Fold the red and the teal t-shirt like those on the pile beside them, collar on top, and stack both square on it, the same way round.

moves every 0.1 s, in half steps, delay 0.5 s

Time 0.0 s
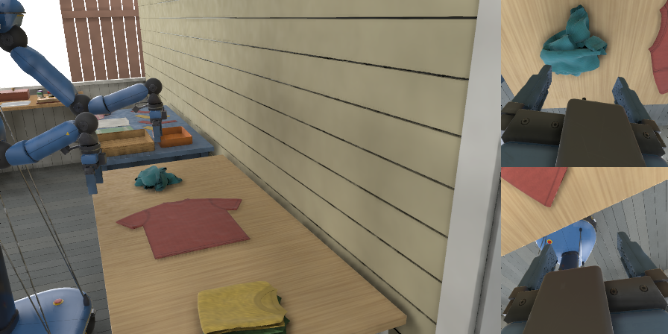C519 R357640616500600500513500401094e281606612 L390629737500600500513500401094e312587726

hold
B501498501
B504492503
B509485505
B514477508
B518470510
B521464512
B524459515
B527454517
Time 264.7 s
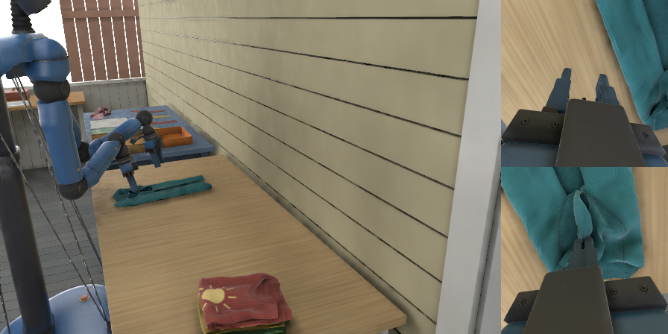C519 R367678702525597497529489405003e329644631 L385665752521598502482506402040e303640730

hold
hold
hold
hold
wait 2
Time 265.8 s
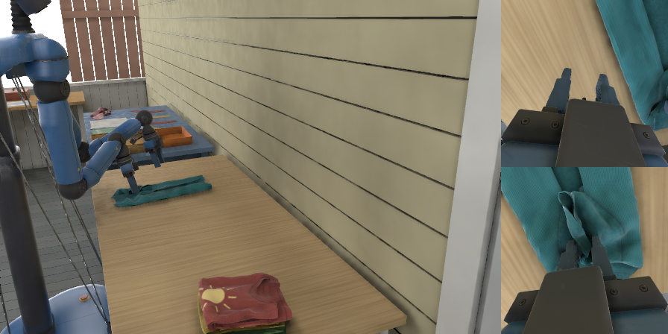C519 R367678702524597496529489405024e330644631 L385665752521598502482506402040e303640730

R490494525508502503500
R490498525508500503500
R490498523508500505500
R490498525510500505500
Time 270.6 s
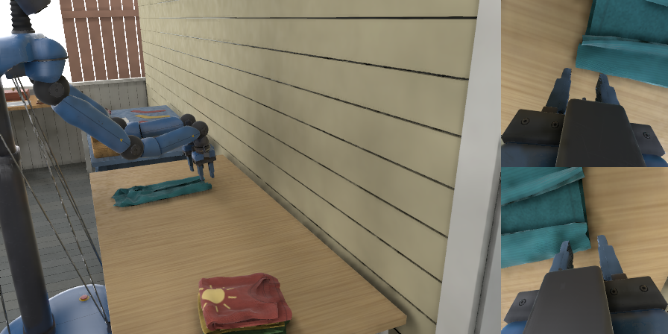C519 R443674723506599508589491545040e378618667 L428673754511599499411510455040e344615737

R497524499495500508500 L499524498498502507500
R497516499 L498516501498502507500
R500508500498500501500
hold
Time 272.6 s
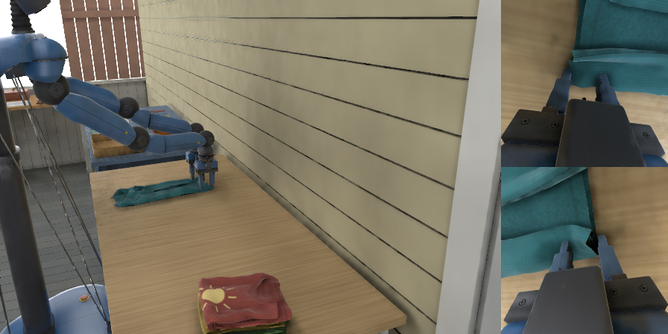C519 R442684721495600502591503540040e384611671 L429684751497600495409496460040e359593739

hold
hold
R499506498500500500493 L500502500500500500493
R497508497 L497504499
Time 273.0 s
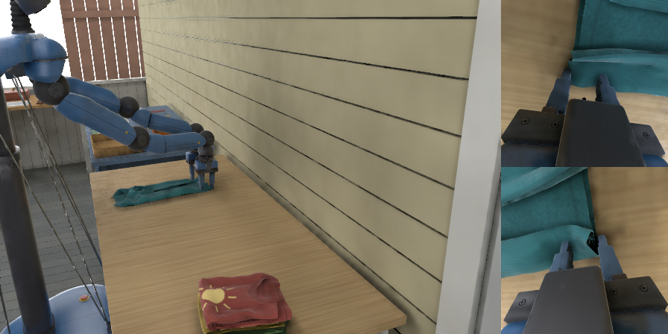C519 R442685721495600502591503540040e384610671 L428684751497600495409496460040e359593739

R492508497 L494504496
R490508495 L492506495
R492508495499500498493
L497506499499498503493
R497508499500500500493
L500506500500500500493
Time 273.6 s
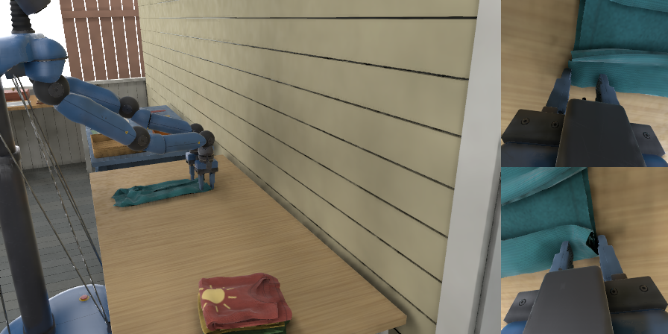C519 R442685721495600502591504540037e383611671 L428684751498600495409496460040e357597739

R500508500500500500493
L498506501500500500493
R502508499498500501495
L501506502500500500495
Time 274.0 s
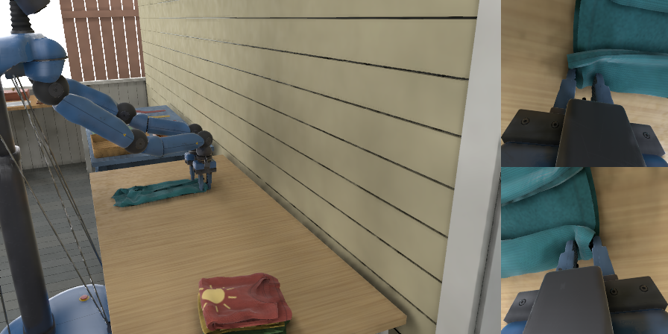C519 R440684720495600502591503540020e382613670 L427685750497600495409495459026e356598739

R500510500499500498497
L500506500501500502497
hold
hold
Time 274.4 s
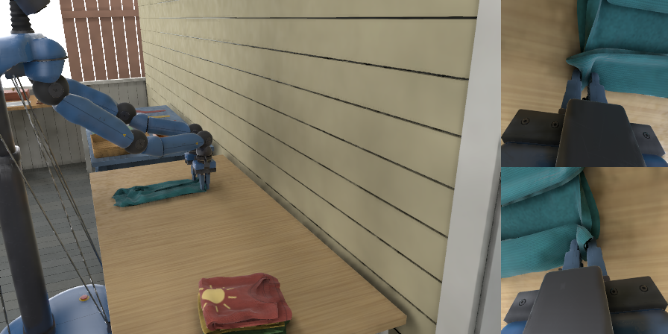C519 R440684720495600502591504540008e382613670 L427685750498600495409496459014e355600738

R499508498499500503497 Le496506500
L500506500500500500497e496510500
R499508498500500500500
R494504496501500497500 L496500500501500497500
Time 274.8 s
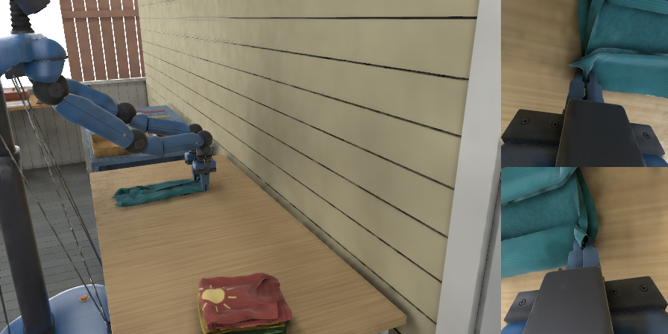C519 R440684720496600502591503541004e382613670 L427685750497600495409496460007e356598738

R487496490500500496500 L483492496502498493500
R481486484502500495500 L472482489501498491500
R474476482504500494500 L466474485503500490500
R471472481503498492500 L464470486503500492500
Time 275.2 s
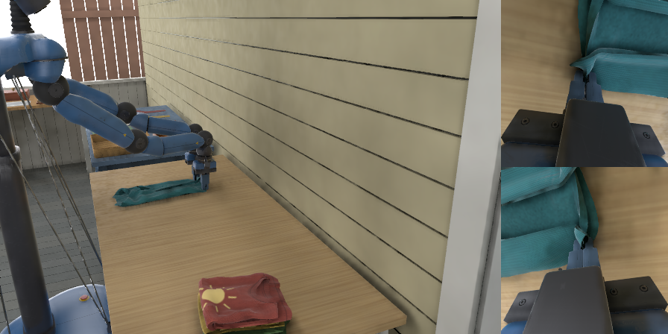C519 R440684721495600502591504541004e382613670 L427685750497600495409496460007e356599738

R471472481503498492500 L464470486503498492500
R471472481504500494500 L466470485503498490500
R470472484504500494500 L468472484503498492500
R471472486503498492500 L469472486502498493500
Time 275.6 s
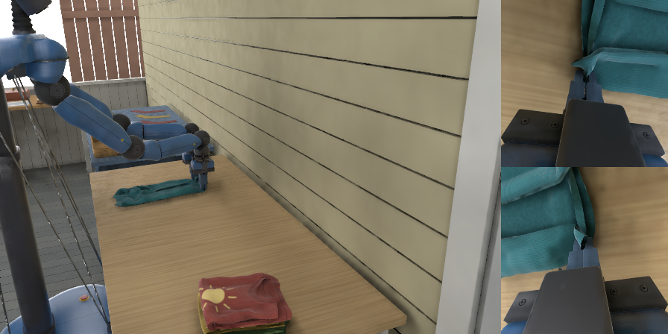C519 R438683719498600503591500541004e377620666 L425683749501600496409500459007e346613736

R470472484503498492500 L466472485502500493500
R470472484502500495500 L466472485504500494500
R472474483502500495500 L469472486502498495500
R478478487502500495500 L474478489500498496500
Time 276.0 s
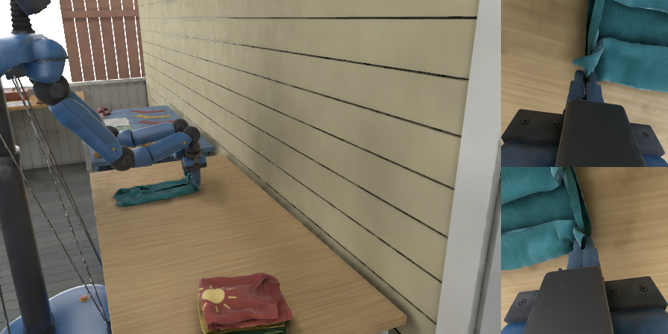C519 R432677715504600507591494542004e368628660 L417676746509600499410507458007e334625733

R484484491 L482486492501500497500
R492492495 L490492497
hold
hold
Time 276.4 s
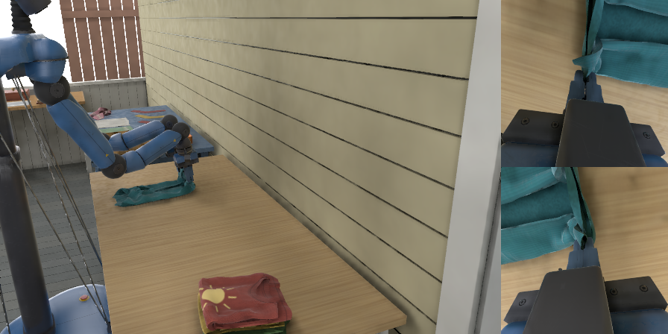C519 R424669711509599510590487542004e360634654 L409669742515599501411514457006e323632730

hold
R494490496501500497500 L494492496502500499500
R486480492502500495500 L486482492503500497500
R476472488502500495500 L478472487502500495500
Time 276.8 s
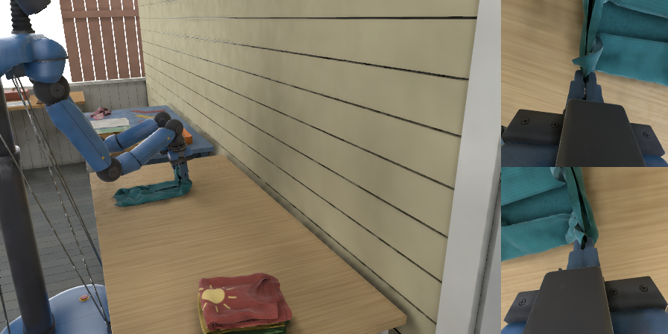C519 R421666709511599511590485542004e358635653 L406666741517599502411516457006e321634729

R471464486502500493500 L470466484502500495500
R466464483503500492500 L465464481504500494500
R464466484503500492500 L464468480504500494500
R462472480503500492500 L464472480503500492500
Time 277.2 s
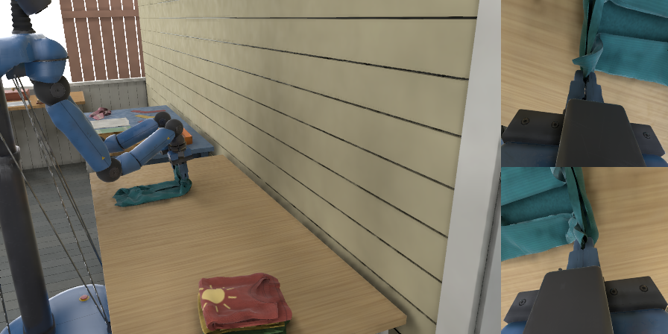C519 R421666709511599511590485542004e357636653 L405665741517599502411516457006e321634729

R460476479503500492500 L462476480503500492500
R458482480503500492500 L459484477506500493500
R457488478503500492500 L456490476506500493500
R456500476502500495500 L455500477502502495500
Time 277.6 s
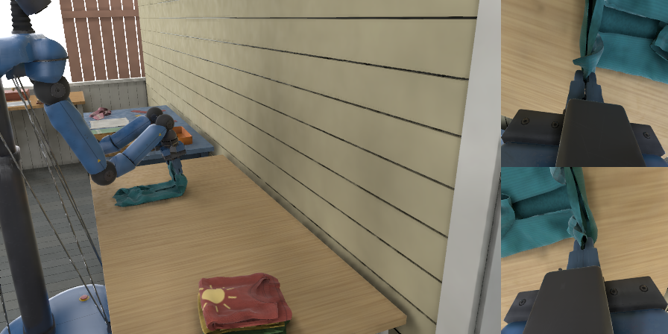C519 R414659706516598514589479542004e353638650 L399658737521598504412521457006e315636727

R455508477501500497500 L455508477
R455516479 L456516476499500498500
R457522478 L459522477
R462526478501500497500 L460526479502500499500
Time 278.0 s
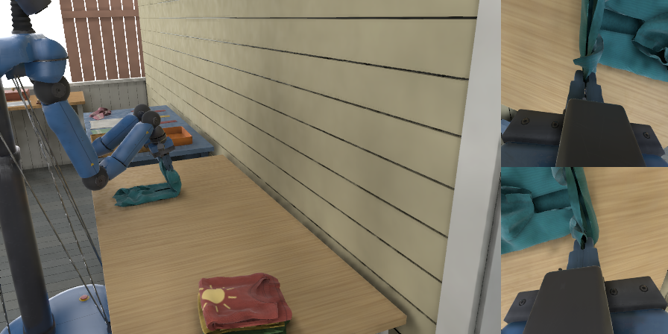C519 R404653701523596517587472541004e343642643 L389653732527596508414528458006e305640724

R462528478 L460528479
R460528479 L460528479
R460528479 L460528479
R460528479 L460528479498500501500
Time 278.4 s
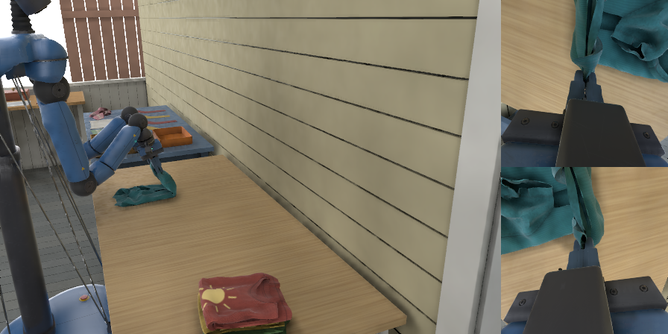C519 R394655696525595518586470541004e334644634 L379655726530595508414530458006e293643722

R460528479499500503500 L460528479499500503500
R460528479498500505500 L460530479498500505500
R460530479498500505500 L460530479498500505500
R460530479498500505500 L460530479498500505500
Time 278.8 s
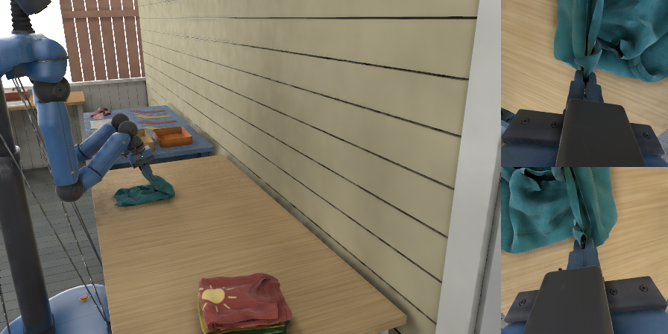C519 R385662691526595518586469540004e326644624 L370662722530595509414531459006e281644723

R462530478498500505500 L462528480497500503500
R470524484 L468524484497500503500
R479518489499500503500 L477518490
R489510494 L490508495
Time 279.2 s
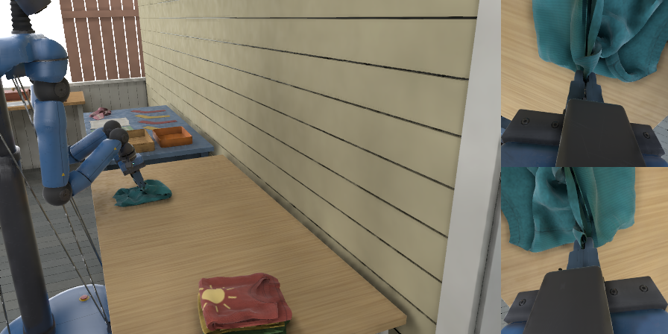C519 R376668686524596517587472541004e320643615 L361668717528596508414528458006e272644724

hold
hold
hold
L500500500
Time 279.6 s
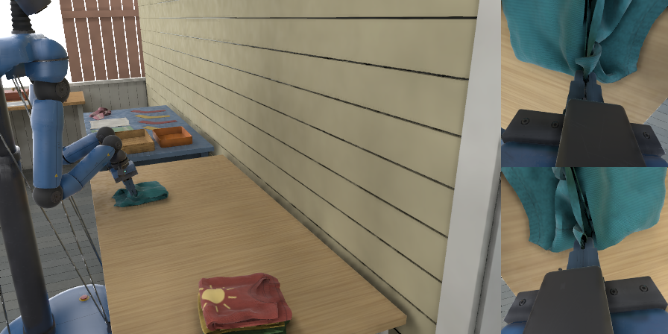C519 R369674682521597516588475541004e316641608 L354674713525597506413525458006e265643726

hold
R497500499 L497502499501502502500
R495504498 L497504497
R494508496499500503500 L493506494499500503500
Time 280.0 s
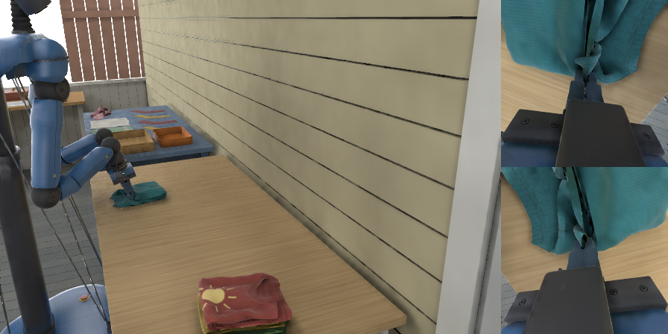C519 R368675682520597515588475541004e316641607 L353675713525597506413525458006e264643726

R492508495 L491510493
R492506497 L492510495499500503500
R494506496498500501500 L495506498
L497502499
hold
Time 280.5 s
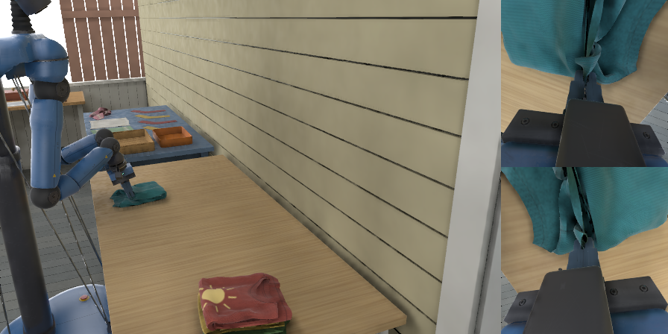C519 R367676681519597515588476541004e316641607 L352676712523597506412523458006e264643726

hold
hold
hold
R500500500500500500520 L500500500500500500518
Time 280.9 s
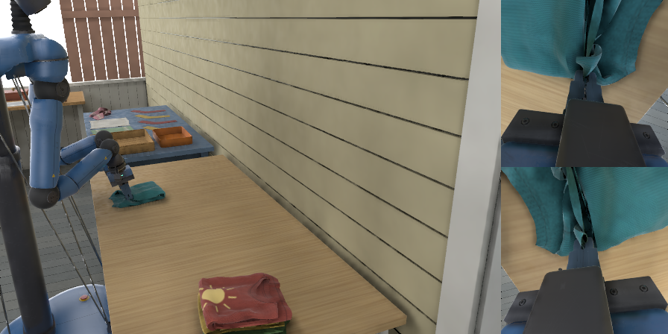C519 R366677680518597514588477541004e316641606 L351677711522597505412522458006e264643727

hold
hold
hold
hold
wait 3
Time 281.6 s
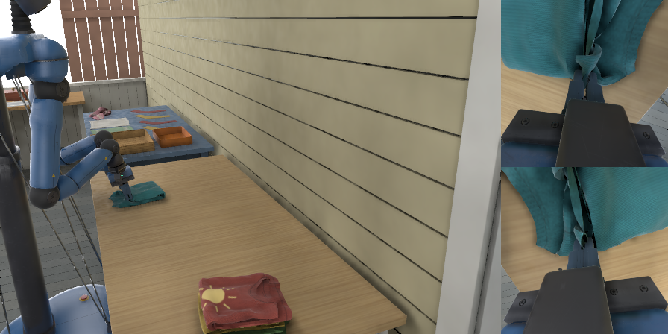C519 R366677680518597514588478541013e316641606 L351677711522597505412522458023e264643727

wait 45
R495498498501500502500 L495500498499500503500
R492498495498500505500 L490500495498500505500
R486500491497500508500 L484498493496500506500
R479500489497500510500 L479498491494500507500
R476500488495500510500 L476500488495500510500
R476502488494500513500 L475500486494500513500
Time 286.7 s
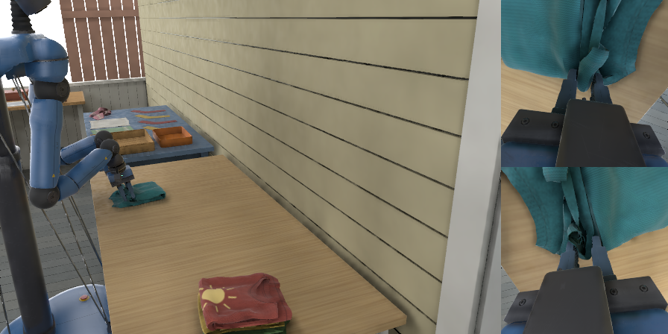C519 R365677680518597514588478541024e316641606 L351677711522597505412522458024e264643727

R476502488494500513500 L476502488494500513500
R476502488494500511500 L476502488494500511500
R479502489495500508500 L480502488495502508500
R486500492498500507500 L484500493498502507500
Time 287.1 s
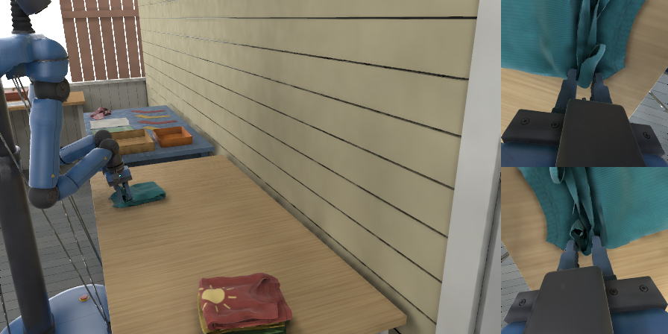C519 R361677678511599511590485542024e315640605 L346677709516599502411515457024e263643727

R492500495500500504500 L490500495500500504500
hold
hold
hold
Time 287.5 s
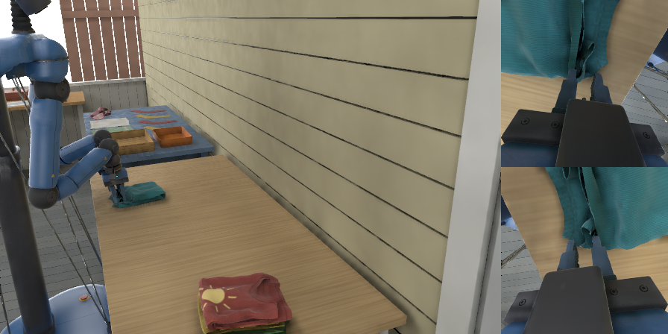C519 R356678676503600507590494542024e315640605 L342678706508600497410506457024e263643727

hold
R501494502500498500530 L502496499500500500530
R503490501 L503490501
R505486502 L506486504
R508484505497500499500 L510484505
R514488508499500498500 L516488507499500498500
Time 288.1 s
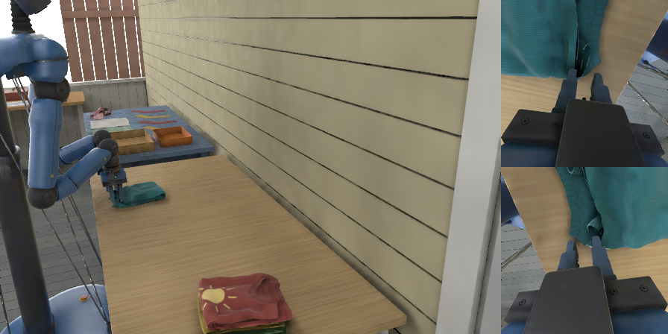C519 R355678675501600507591496542024e315640605 L340678706505600497410504457024e263643727

R516494509501500497500 L516494509
R516496509 L514496508501498497500
R511498506 L511498506
hold
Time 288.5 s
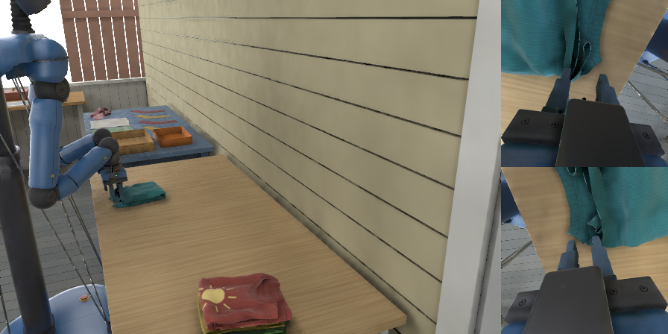C519 R356675675501600507590496543036e316641607 L341675706505600497410504457054e265643726

hold
hold
R501504502501500497509 L499504498501500497500
R503510503502498495500 L499508498503500497500
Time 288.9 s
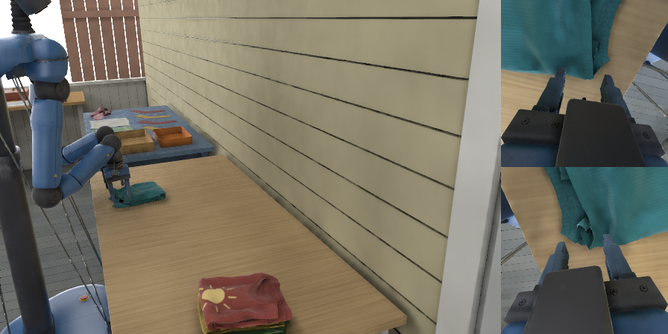C519 R359674677502600507590495543054e317642609 L344674708507600497410505457054e267643725

R501516502502498493500 L499514498505498496500
R501518502502498493500 L499520498506496493500
R500520500 L497522499
R500520500 L497520499
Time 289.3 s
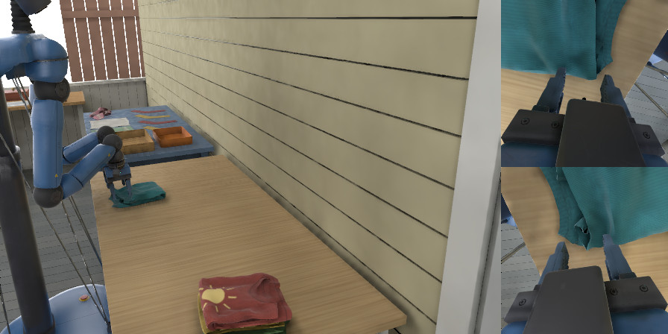C519 R359674677502600507590495543054e317642610 L345674708507600497410505456054e267643725

R501518502 L499516498
R500512500 L501512497
hold
hold
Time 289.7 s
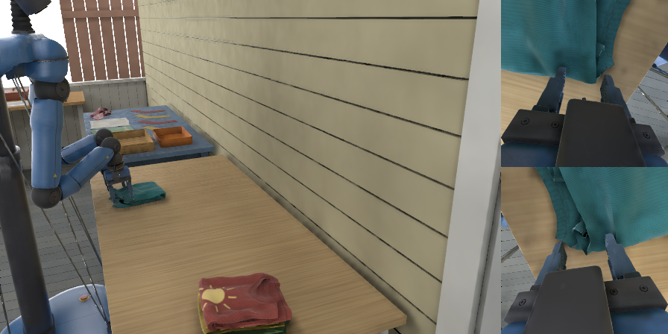C519 R360678678507599508589490545063e316641607 L344678708511599501411510455054e264643727

R498500501
hold
hold
L500502500
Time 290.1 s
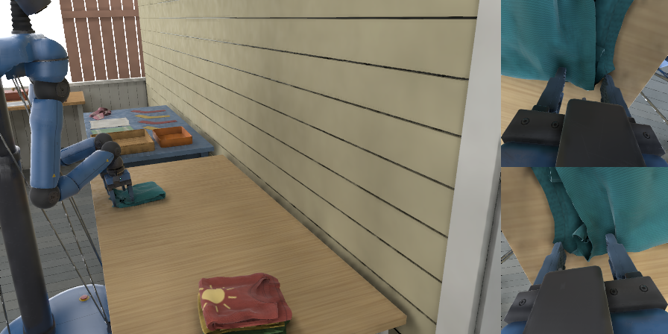C519 R360681678507599508589490545063e316641606 L344681707511599501411511455054e263643727

R502502499
R500504500 L500502500
R500504500 L500504500
hold
R500504500 L500502500
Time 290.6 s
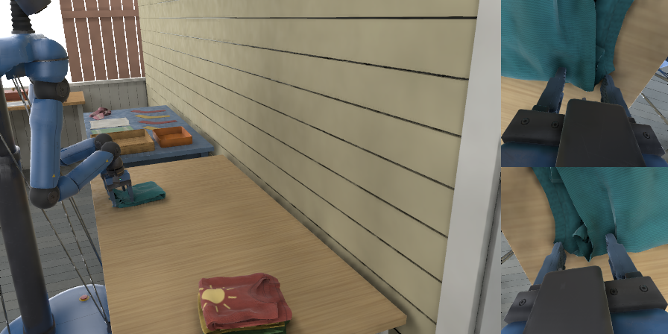C519 R359681678507599508589490544063e316641606 L344681707511599501411511455054e263643727

R501506502 L500502500
R501504502 L500504500
R500504500 L500504500500500500497
R500504500 L500502500500500500509
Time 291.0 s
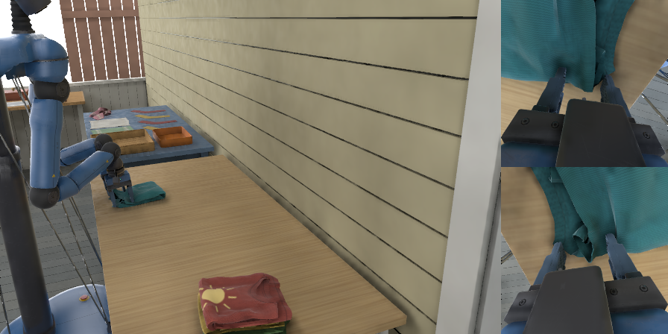C519 R360682678507599508589490545063e316641606 L344682707511599501411511455054e263643727

R500504500 L500502500
R500504500 L500504500
R500506500
R500506500 L500502500
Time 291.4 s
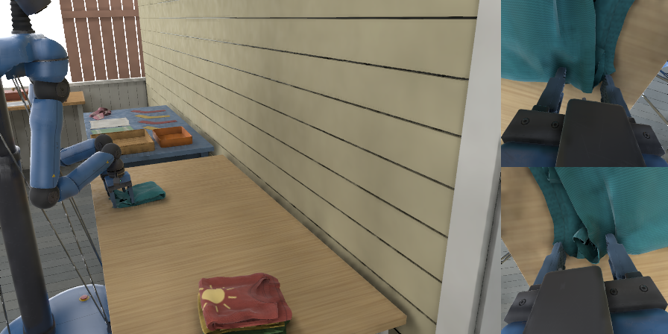C519 R360683678507599508589490544063e316641606 L344683707511599501411511455054e263643727

hold
hold
hold
L500502500
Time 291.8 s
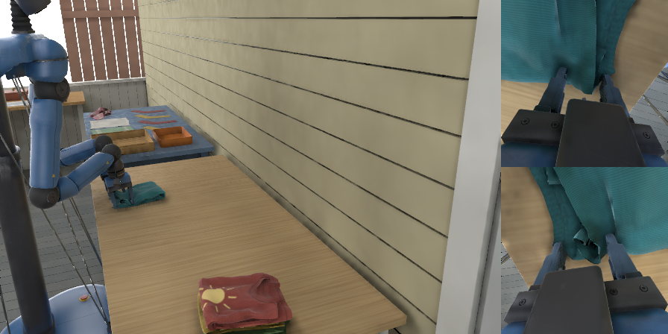C519 R360684678507599508589490544063e315641606 L344683707512599501411511455054e263643727

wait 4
L502502499
L503504501
R500506500
L500504500
hold
L500504500
hold
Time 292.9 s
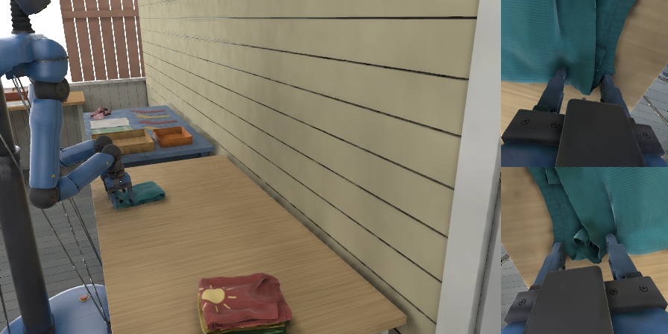C519 R360684678507599509589490544063e315641606 L345684707512599501411511455053e263643727

hold
R500504500500500500492 L502504499498500501492
R503504501 L503504501
R506506504500500500492 L505502502501500502492
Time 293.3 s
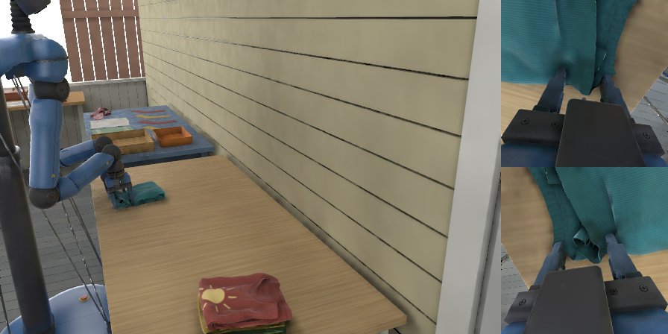C519 R360684678507599509589490544063e315641606 L344684707512599501411511455053e262643727

R510504505 L508504503
R512504504498500501492 L510504505
R513504506 L511504506498500501492
R514504508500500500492 L511504506
R514504508500500500492 L511504506500500500492
R511504506498500501492 L510504505
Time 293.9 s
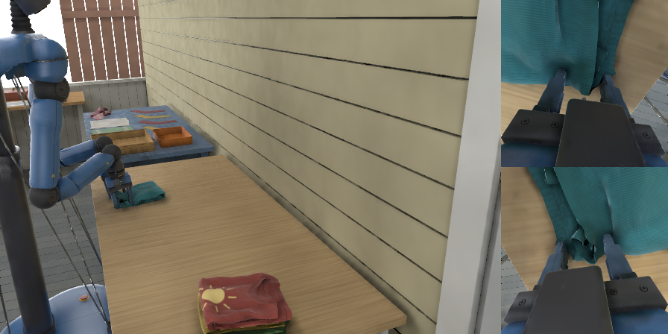C519 R360684679507599509589490545055e316641607 L345684707512599501411511455047e263643727

R510504505498500501492 L508506503501500502492
R510504505500500500492 L508506505
R508506503500500500492 L506504504499500503492
R503506501498500501492
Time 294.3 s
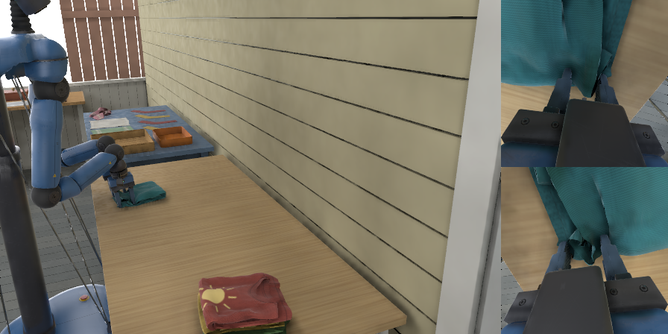C519 R363684680507599509589490545043e317642609 L347684709512599501411511455032e265643726

R500504500498500501492 L501506502500500500493
R500506500498500501492
R499508498498500501492 L498508501501500502495
R499506498498500501492 L498506501
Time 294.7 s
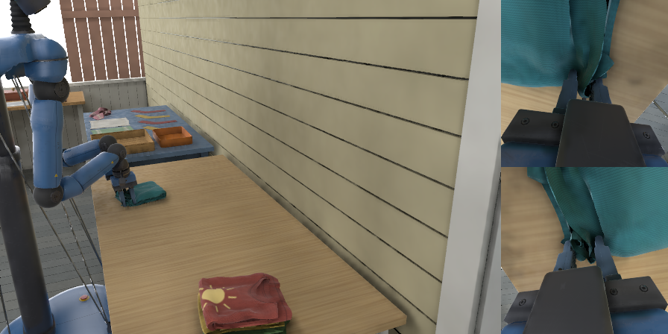C519 R365684681507599509589489545027e317642611 L349684709512599501411511455017e266643725

hold
R499508498498500501495
L498508501499500503496
hold
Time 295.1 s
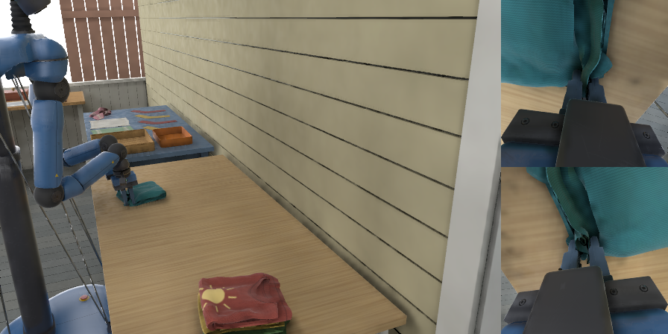C519 R365684681508599509589489544015e317642611 L349683710512599501411512455010e266643726

hold
R499508498499500503496
hold
hold
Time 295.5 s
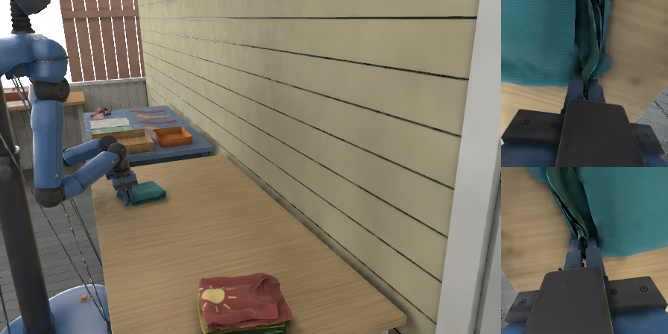C519 R365683681508599509589489544010e317642611 L349683710512599501411511455010e266643726

hold
R499500498497498499500 L501498502500500500500
R502488499499498498500 L501486502501500497500
R507474502501498497496 L506474504500498496497
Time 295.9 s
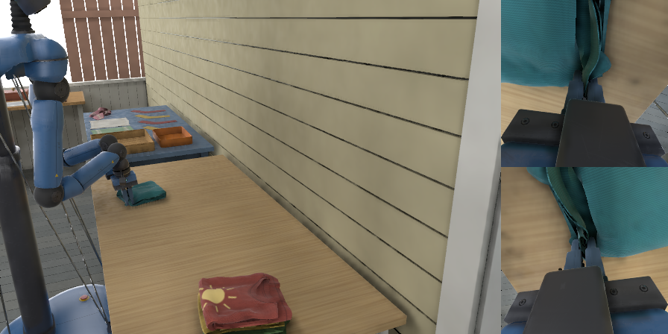C519 R365683681508599509589489544010e317642611 L349683710512599501411511455009e266643725

R511462506502496495500 L512462508502498493497
R516458509503496492500 L517458511502498493497
R519458510503498492500 L520458512502498493497
R521458509504498494500 L522458513501498491497
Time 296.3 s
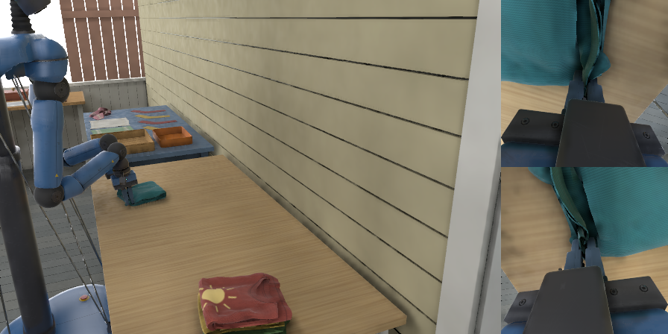C519 R365682681508599509589488545009e317642611 L349682710513599501412512455008e266643726

R523460510505498492500 L523460515503498490500
R527464515505500490500 L525464516503498490500
R528466517505500492500 L527466515503500490500
R530468516505500492500 L531468518503500490497
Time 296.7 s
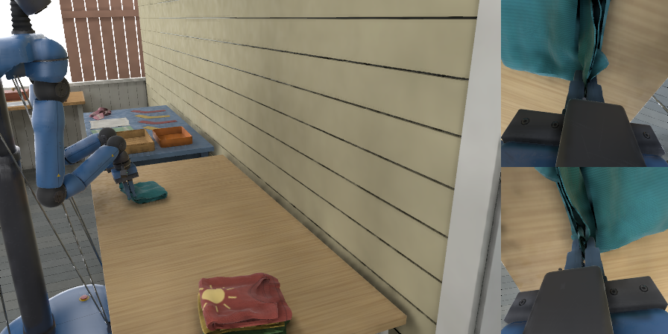C519 R369673683513598512587483546008e319643614 L353673712518598502413517453008e269644725

R533470517505500492500 L533470519505498490500
R535472519503498492500 L533472517505498490500
R535472519503498492500 L534472517503500490500
R533472519503500492500 L533472519502500493500
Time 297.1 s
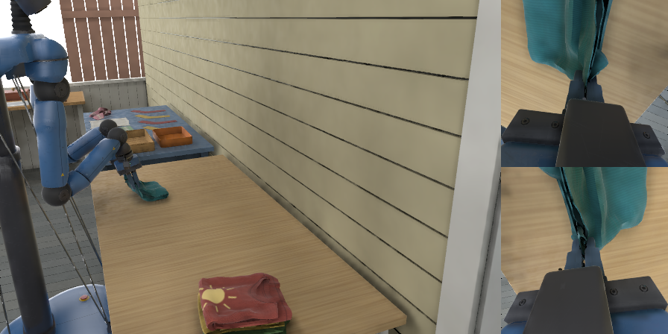C519 R374666685518597515586477546008e321643617 L358665715524597503415523453008e272644724

R533474517503500492500 L533474517502500493500
R527480513504500494500 L527480513502500493500
R519486510 L517486511502500495500
R508490505501500497500 L508492505
